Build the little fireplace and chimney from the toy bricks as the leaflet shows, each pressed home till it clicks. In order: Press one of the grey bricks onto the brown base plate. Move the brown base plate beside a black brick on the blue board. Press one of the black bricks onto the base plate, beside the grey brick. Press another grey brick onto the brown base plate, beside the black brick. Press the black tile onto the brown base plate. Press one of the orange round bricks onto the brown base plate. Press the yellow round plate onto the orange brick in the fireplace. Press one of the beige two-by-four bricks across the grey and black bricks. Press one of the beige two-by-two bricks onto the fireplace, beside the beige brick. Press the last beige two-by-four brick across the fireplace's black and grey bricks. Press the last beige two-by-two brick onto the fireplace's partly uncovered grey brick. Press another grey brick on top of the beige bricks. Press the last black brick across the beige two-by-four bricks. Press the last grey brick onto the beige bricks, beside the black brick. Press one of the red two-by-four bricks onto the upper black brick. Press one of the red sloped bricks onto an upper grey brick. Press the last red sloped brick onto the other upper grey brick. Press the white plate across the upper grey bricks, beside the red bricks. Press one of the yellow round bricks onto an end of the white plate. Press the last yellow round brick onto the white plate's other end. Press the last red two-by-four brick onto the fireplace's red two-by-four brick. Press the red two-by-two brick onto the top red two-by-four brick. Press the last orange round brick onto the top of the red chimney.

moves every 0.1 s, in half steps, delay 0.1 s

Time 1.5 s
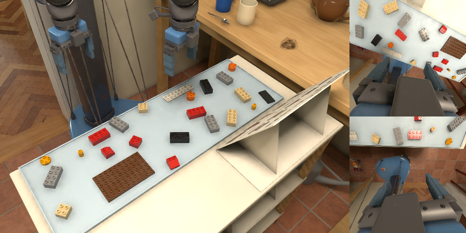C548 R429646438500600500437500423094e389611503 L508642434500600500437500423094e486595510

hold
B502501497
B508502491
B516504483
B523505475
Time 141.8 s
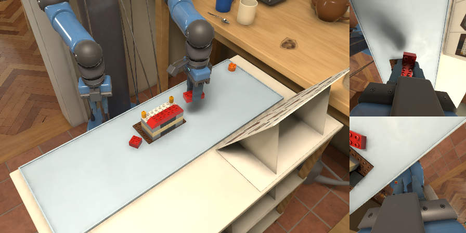C548 R443687428500600500401500485024e401625496 L520673433500600500538500407030e505625511

L413490439500470500500
L420498443498472501500
L442506458498478501500
L466510476498486501500
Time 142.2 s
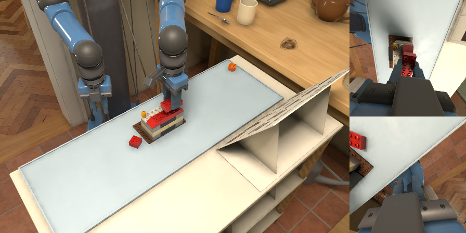C548 R442687427500600500401500485024e401625496 L500670419500600500559500419030e501621500

L487506490
hold
L500500500
hold
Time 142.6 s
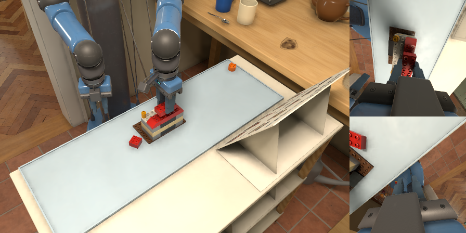C548 R443687427500600500401500485024e401625496 L497671417500600500562500422030e499620497

hold
hold
hold
L499510503
L498518504
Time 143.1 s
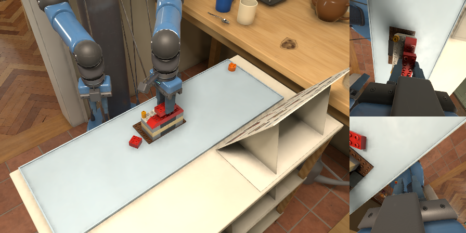C548 R443687427500600500401500485024e401625496 L497671417500600500562500422030e499620497

L498514501500498500500
L500506500
L500504500
L500506500
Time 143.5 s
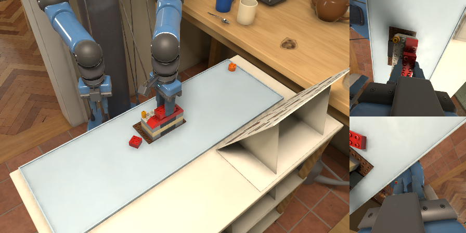C548 R443687427500600500401500485024e401625496 L497674417500600500563500422030e499620498

L500508500
L500514500
L500524500
L500532500
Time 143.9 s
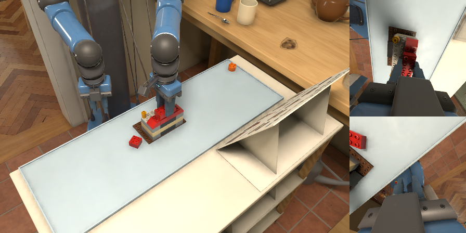C548 R443687428500600500401500485024e401625496 L497675417501600499563499422030e499620497

L501534502
hold
hold
hold
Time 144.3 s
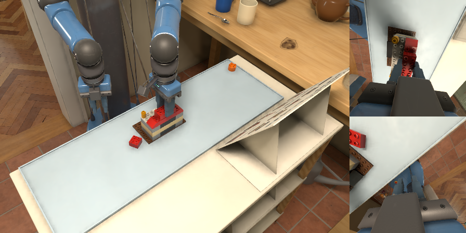C548 R442687428500600500401500485024e401625496 L497676417501600499563498422030e499620497

hold
L499512503
L499502503503500501510
L500500500
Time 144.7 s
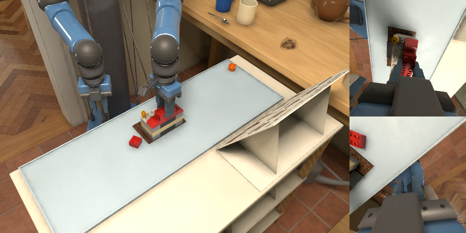C548 R442687428500600500401500485024e401625496 L497676417501600499563499422030e499620498

hold
L499498503
hold
L498492501
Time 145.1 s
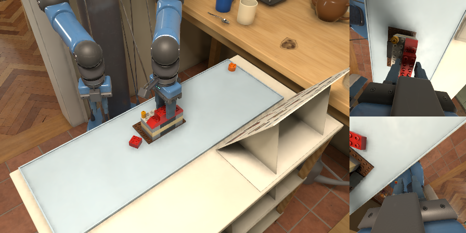C548 R443687427500600500401500485024e401625496 L497676417500600500563500422040e499620497

L500486500
L502476499
L503470501
L508474509500504500500
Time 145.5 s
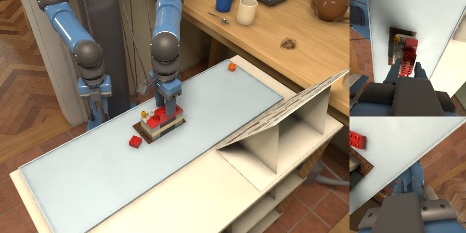C548 R443687427500600500401500485024e401625496 L497672418500600500563500422040e499620497

R503498501 L516486523500510500500
R510492494500506500500 L531494542500518500500
R520486483500512500517 L547498561500526500500
R541490468500522500500 L563502579500534500500
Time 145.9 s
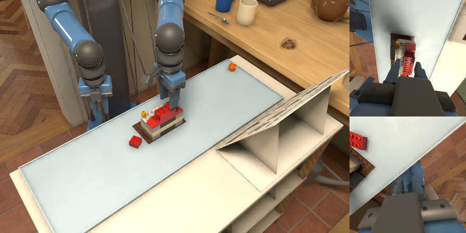C548 R444687427500600500401500487024e401625495 L501668423500600500556500417040e500622502

R564498451500532500500 L572502590500538500500
R581500436500542500500 L575502595502540499500
R590500428500548500500 L576504597502542499500
R584510434500544500500 L576510597502542499500
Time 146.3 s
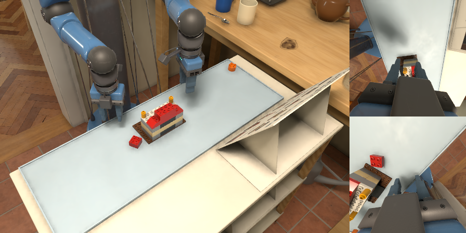C548 R456685416500600500401500511041e409629481 L516669442500600499531499405040e503627519

R570518445500536500500 L576516597502542499500
R548520463499524498500 L574526598502542499500
R529518478499514498500 L575536599502542499500
R511510491499508498500 L575544599502542499500
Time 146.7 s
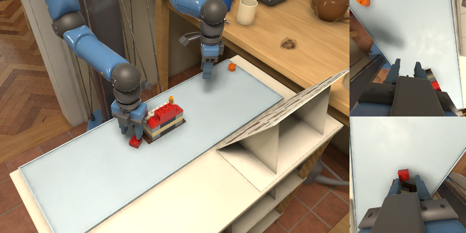C548 R471688404499600500407499536041e421629465 L532671460500600499503499400040e502630535

R502502499499502498500 L576550597502542499500
L576552597501542497500
L574548593501540497500
L565540582502536499500
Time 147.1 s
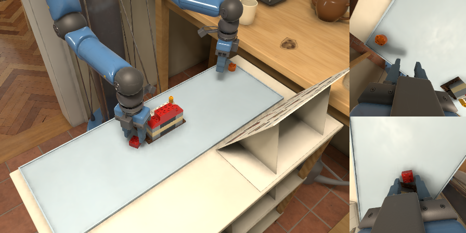C548 R473690402500600500409500541041e422629464 L549681482499600500471499404040e496629543

L556530569502530499500
L541520548501520497500
R500500500 L524512528501512497500
L510506513502506499500
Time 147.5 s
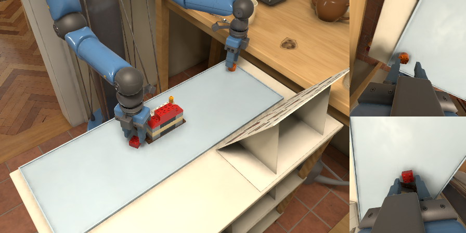C548 R473690402500600500409500540041e422629464 L563689499499600499446499416040e495629542

hold
L503500501
hold
L500500500
